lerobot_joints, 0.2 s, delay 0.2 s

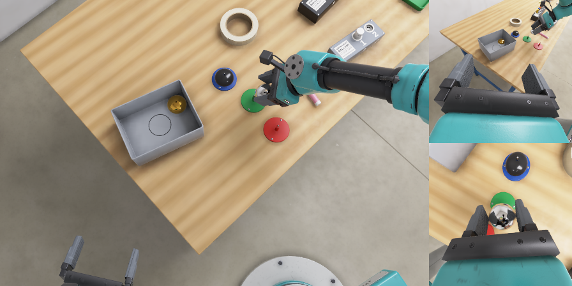R joints -3 40 94 26 21 108, 709 -180 86, 44 47 -76, 74 -68 1, 53. L joints 19 8 115 80 46 46, 529 305 272, 72 -63 -28, -68 -72 -12, 94. Camera 427 122 977, 24 -13 -96, -51 -86 -2
{"right_j1.pos": -3.0, "right_j2.pos": 39.5, "right_j3.pos": 94.1, "right_j4.pos": 26.3, "right_j5.pos": 21.3, "right_j6.pos": 108.0, "right_grip.pos": 57, "left_j1.pos": 19.5, "left_j2.pos": 8.1, "left_j3.pos": 115.3, "left_j4.pos": 80.4, "left_j5.pos": 45.9, "left_j6.pos": 45.8, "left_grip.pos": 100}

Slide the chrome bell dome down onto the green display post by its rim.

{"right_j1.pos": -2.7, "right_j2.pos": 39.6, "right_j3.pos": 94.5, "right_j4.pos": 25.5, "right_j5.pos": 20.8, "right_j6.pos": 108.7, "right_grip.pos": 47, "left_j1.pos": 19.5, "left_j2.pos": 8.1, "left_j3.pos": 115.3, "left_j4.pos": 80.4, "left_j5.pos": 45.9, "left_j6.pos": 45.8, "left_grip.pos": 100}
